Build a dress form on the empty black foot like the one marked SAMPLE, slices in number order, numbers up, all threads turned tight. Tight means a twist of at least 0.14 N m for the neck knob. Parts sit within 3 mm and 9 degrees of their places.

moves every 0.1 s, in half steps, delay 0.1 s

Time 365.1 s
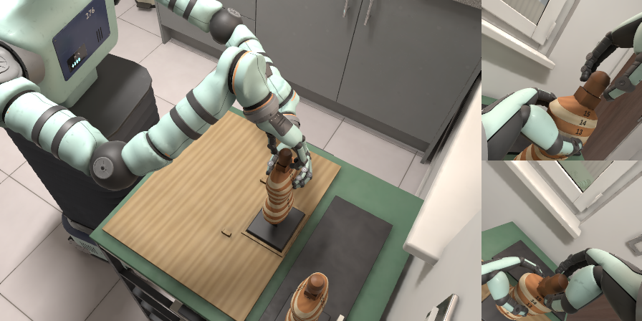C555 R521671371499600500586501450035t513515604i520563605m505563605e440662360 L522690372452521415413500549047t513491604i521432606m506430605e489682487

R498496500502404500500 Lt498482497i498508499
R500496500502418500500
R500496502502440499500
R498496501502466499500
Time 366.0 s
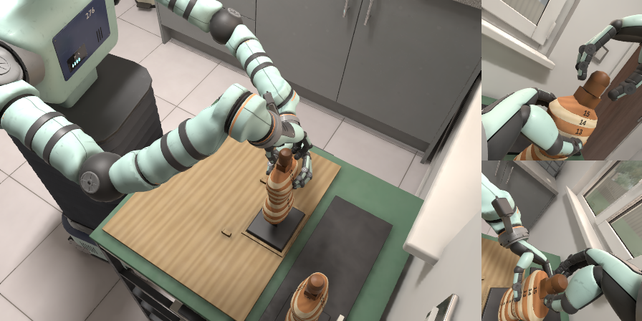C555 R521670371500600500595500532035t513515604i520563605m505563605e437663356 L522690372452521415413500549047t513491604i520432605m506430605e489682487

hold
R500498500
hold
hold
hold
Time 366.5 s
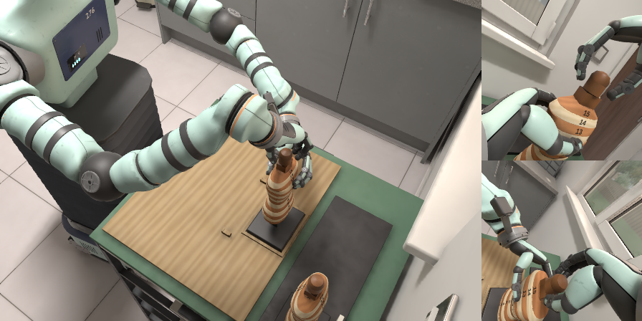C555 R521671371500600500595500532035t513515604i520563605m505563605e437663356 L522690372452521415413500549047t513491604i520432605m506430605e489682487

Rt500505500i500494500m500494500
R498498501500502500500t500511500i500489500m500489500
Rt500511500i500489500m500489500
R498496501500502500500t500507499i499497499m500496499
Rt501517494i499493497m500493496
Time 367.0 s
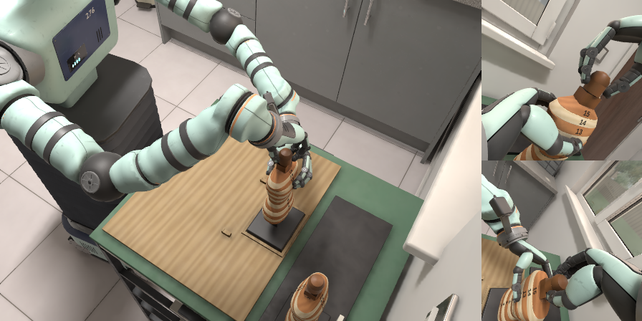C555 R521671371500600500595500531020t513522605i520555606m505555606e437663356 L522690372452521415413500549047t513491604i520432605m506430605e489682487

R500498502498502500500t503529488i498487495m499487493
R500496502t503530487i498485495m499485493
R498494501500502500500t503530487i498484495m499484493
Ri497484494
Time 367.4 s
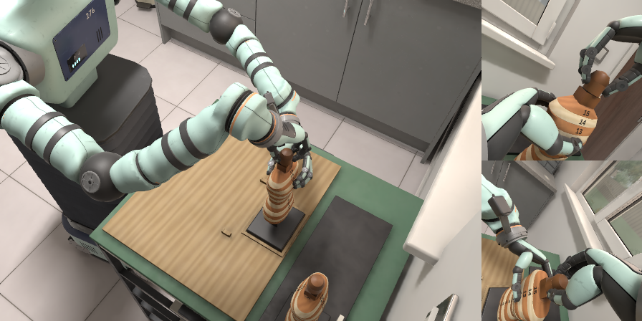C555 R522671371500600500596500529017t513525604i520554605m504554605e437663356 L522690372452521415413500549047t514491604i520432605m506430605e489682487

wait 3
Rt503528488i498485495m501487494
R498494501
Rt502527488i498486495
Rt502527489
Rt502526489m501488494
R497494503
hold
R498494501500504500500
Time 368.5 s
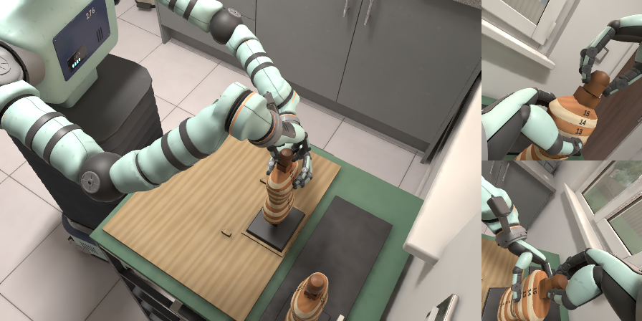C555 R521671371500600500596500529017t513524604i519554605m504554605e437663356 L522690372452521415413500549047t514491604i520432605m506430605e489682487

R498494501500514500500t501525490i499486495m500488495
R498494501500522500500
R498494501500524500500
R498494501500522500500
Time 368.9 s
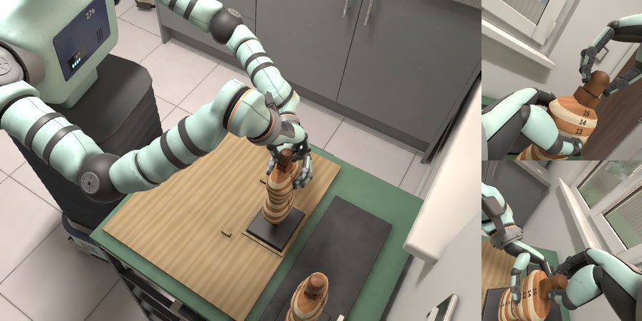C555 R521671371500600500598500519017t512525604i521554605m504554605e437664355 L522691372452521415413500549047t514491604i520432605m506430605e489682487

R498494501500522500500t504524491i497488496
R498494501500524500500i497489496
R498494501500524500500t506523491
R498494501500522500500m500488495
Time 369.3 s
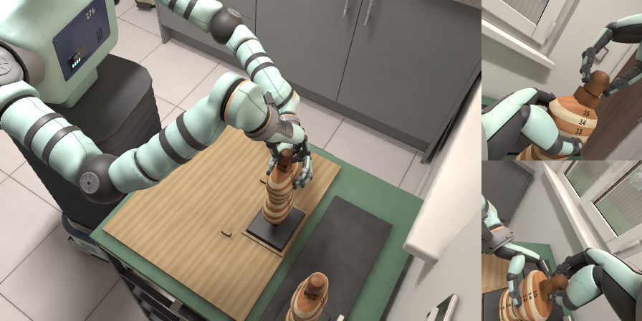C555 R521671372500600500600500502017t509525604i521553605m505554605e436664355 L522690372452521415413500549047t514491604i520432605m506430605e489682487

R498494501500522500500
R498494501498524500500t509522492
R498494501500524500500i497490497
R498494501500524500500t511522492
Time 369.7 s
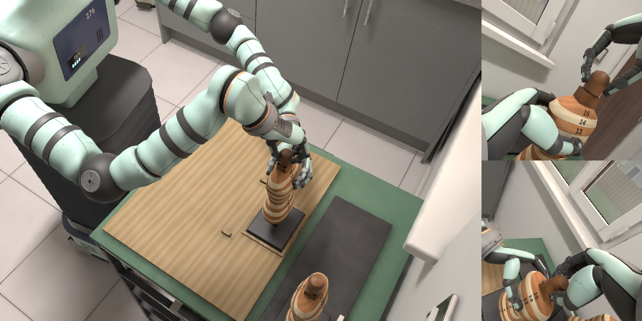C555 R521671372500600500599500484016t507525603i521552605m505555605e437663356 L522690372452521415413500549047t513491604i520432605m506430605e489682486

R498494501500524500500
R498494500500524500500
R498494500500524502500t513521493i497491497m500488495
R498494500498524501500
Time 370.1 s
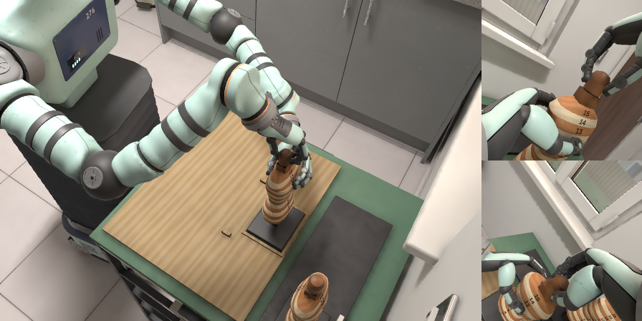C555 R521670372501600501594500467016t507525603i521552605m505555606e438662357 L522690372452521415413500550047t513491604i520432605m506430605e489682486

R498494501498524500500t514521493
R498496501500524500500m499489495
R498496501500524500500t512521492m499490495
R499496504500518500500i498489496m499492496
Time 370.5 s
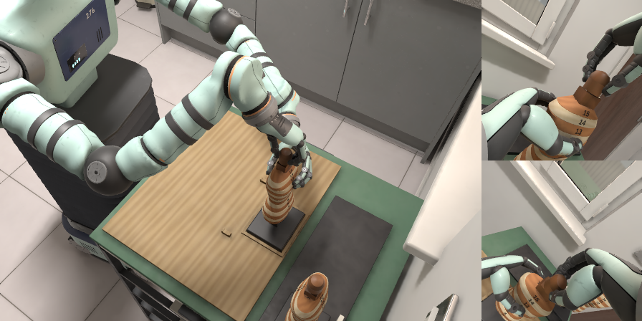C555 R521670371500600500587500451017t510524604i520554606m506553605e439661358 L522690372452521415413500549047t513491604i520432605m506430605e489682487

hold
Rt511522492i498486495m500495498
Rt510523490i498485494m500495498
Rt510524490i498484494m500494498
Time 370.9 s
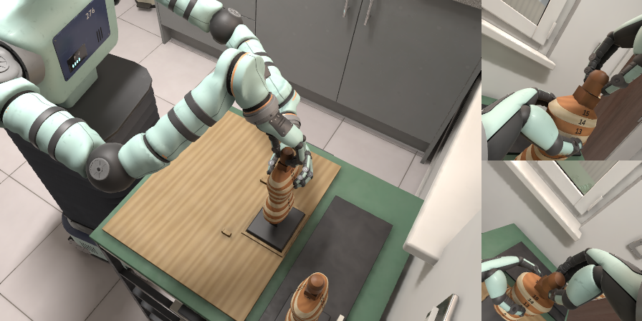C555 R521670371500600499583499444015t512525604i519555605m505550603e440661359 L522690372452521415413500549047t513491604i520432605m506430605e489682487

R499494506t505513496i499492498m500497499
Rt500499500i500500501m499500500
Ri500501500m500501500
Rt500498500i500501500m500502500
Rt501499500i500502500m500502500
Rt501498500i500503500m500503500
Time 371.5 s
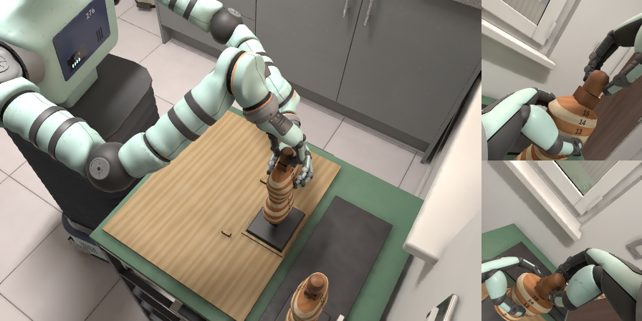C555 R521670371500600500583499444019t510523604i519557606m505552604e440660359 L522690372452521415413500549047t513491604i520432605m506430605e489682487

Rt502492500i500508499m500510500
Rt502488500i500508499m501515500
Rt502490500m501514500
Rt501495500m501506501
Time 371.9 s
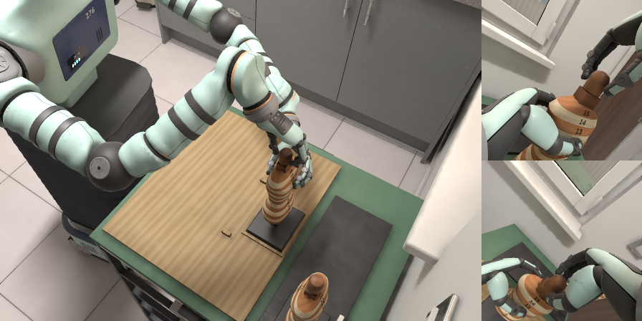C555 R521670372500600500583500444033t512516604i519563605m505561604e440660360 L522690372452521415413500549047t513491604i520432605m506430605e489682487

Rt500499500i501501500m500501501
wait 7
R498498501
hold
hold
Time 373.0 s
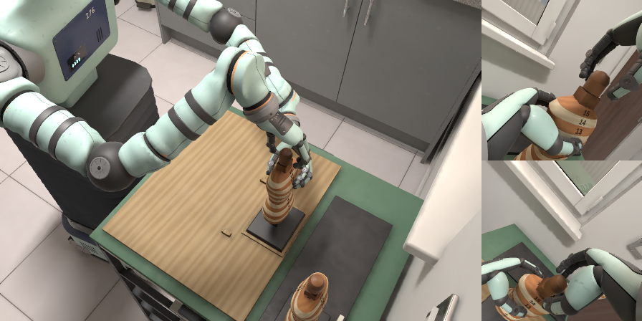C555 R521670372500600500583500444043t513511604i520566605m505567605e440660360 L522690372452521415413500549047t513491604i520432605m506430605e489682487

hold
hold
hold
R498498500
R498500500500502500500
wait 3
Rt500506500i500495500m500494500
Rt500512500i500489500m500489500
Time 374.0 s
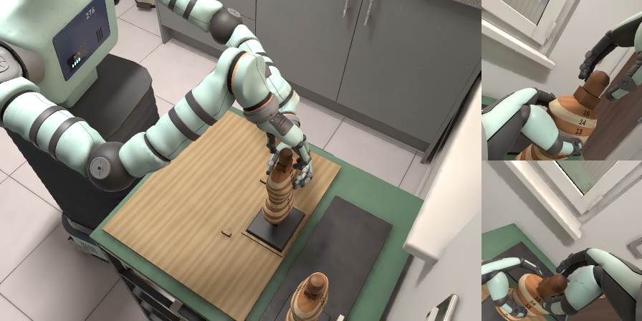C555 R522670371500600500583500444043t513511604i520566605m505567605e440661360 L522690372452521415413500549047t513491604i520432605m506430605e489682487

R498496501500502500500t500512500i500488500m500488500
Rt500511500i500489500m500489500
R498498500500502500500t500503500i500495500m500495500
Rt500503499i499498499m500498499
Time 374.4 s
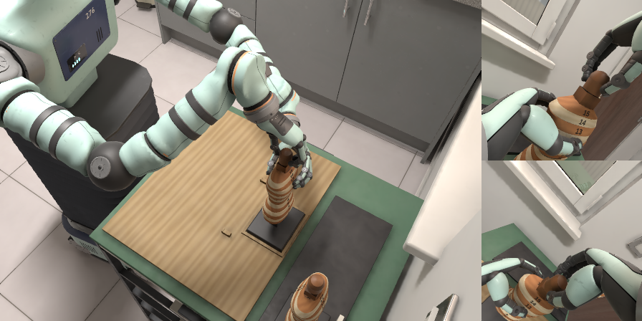C555 R522670372500600500582500443021t513522604i521555605m505556606e440661360 L522690372452521415413500549047t513491604i520432605m506430605e489682487

R498498501500502500500t502516494i498493497m500493496
Rt503528489i498487495m499488494
R498496501500502500500t504530487i498485495m499486494
Rt504530487i497484494m499485493
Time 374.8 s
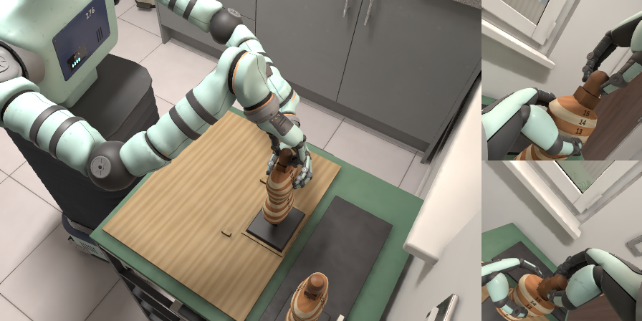C555 R522671372500600500581500442018t513523604i520554605m505554605e441661360 L522690372452521415413500549047t513491604i520432605m506430605e489682487

R496496501500502500500t504530487
Ri497484494m500485493
R498496500 Li500508499m499510498
Rt504528488i498484495
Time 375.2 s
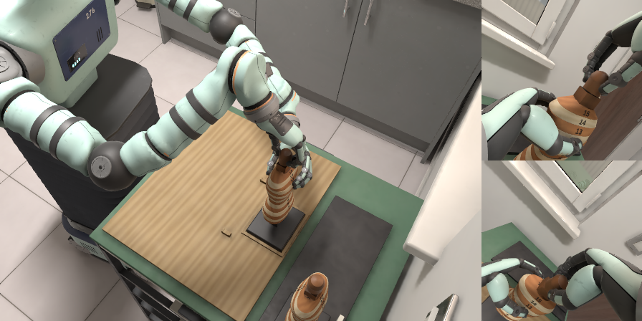C555 R521670372500600500581500441017t512524604i520554605m504554605e441661360 L522691372452521415413500549047t513491604i520432605m506430605e489682486

Rt504527489i497486495m500486494
Rt503526490m500487495
R498496501500502500500t503524491i498488496m500488495
R498496501500510500500t503522492m501489495 Lt497483498
R498496501500520500500t503521492i499489496
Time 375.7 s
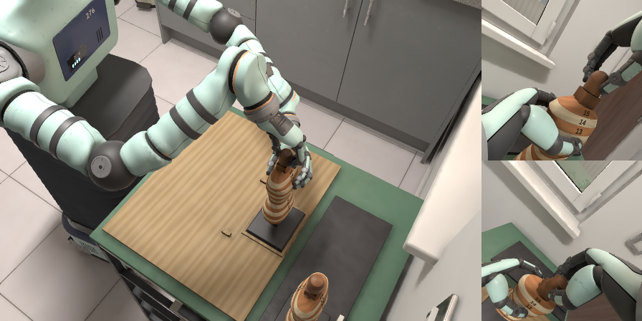C555 R522670371500600500580500440017t512524604i520553605m504553605e441660360 L522691372452521415413500549047t513491604i521432605m506430605e489682486

R498496501500522500500t503521493m500490496
R498496501500522500500t503520493i498490497
R498496501500524500500t504520494m499490496
R496496501500524500500t506520494e513498524
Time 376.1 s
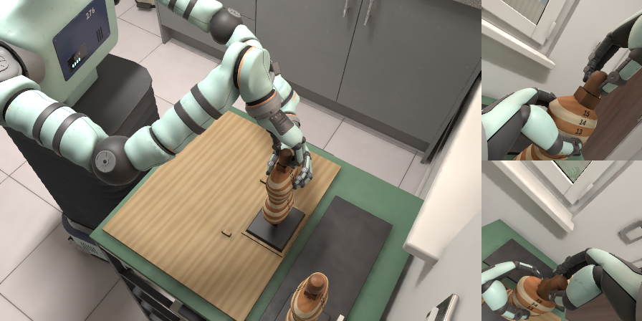C555 R522670371500600500570500429017t510523604i521552605m505554605e442659363 L522691372452521415413500549047t513491604i521432605m506430605e489682486

R496496501500524500500
R498496501498524500500 Lt498481498m499511498
R498498501498524501500t508518494i497492497m500491496
R498498501500524502500t510518494
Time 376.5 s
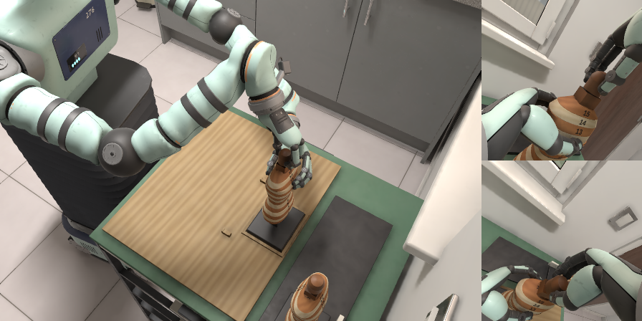C555 R522670371501600500556500417017t508523604i521552605m505554605e445659367 L522690372452521415413500550047t513491604i521432605m506430605e489682486

R498496501500524500500t511517495i497493498
R496496501500524500500t511519494i498492497
R496496501500524500500t510521493i498490497 Lt498481497i499509499m499512497
R498498501500522500500i498489496
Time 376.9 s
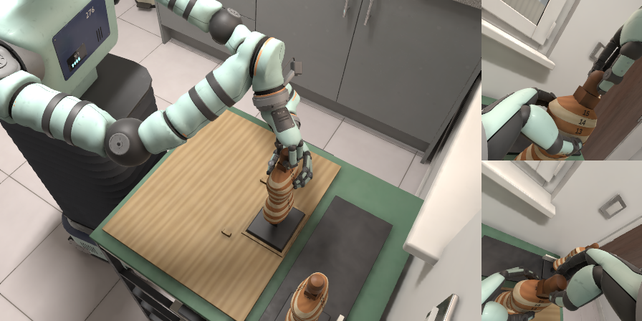C555 R522670371500600500540500408017t509523604i520554605m505552604e447657372 L522690372452521415413500549047t513491605i521432605m506430605e489682486

R497498503500514500500t511521493i498488496 Li499510499
hold
hold
Rt510516495i498491497m500495498
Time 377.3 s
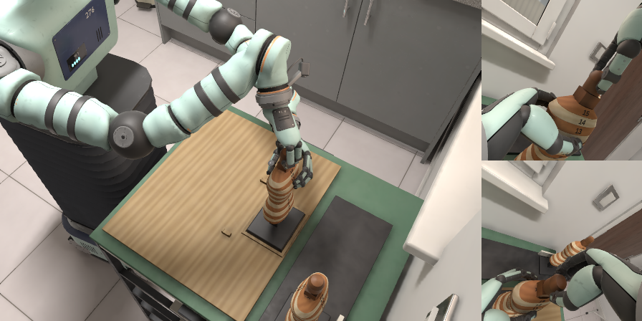C555 R522670371500600500530500405016t508524604i521553605m505551604e448656375 L522690372452521415413500549047t513490605i521432605m505430605e489682486

R498496501t503505499i499497499m500498499
R498494501t500499500i500501500m500501500
Rt500499500
Rt501498500i500502500m500502500
R495496503t501498500i500503500m500503500
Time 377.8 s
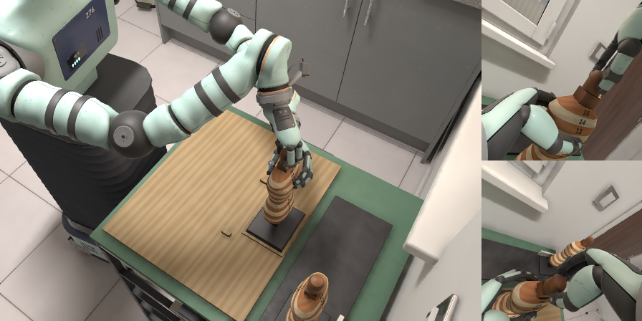C555 R522670371500600500530500405019t506522604i521555605m505553604e448656375 L522690372452521415413500549047t514490605i521432605m505430605e489682486

Rt502495500i500506500m500507500
Rt505493500i499507500m500509500
Rt504496501
Rt504498501m500504501
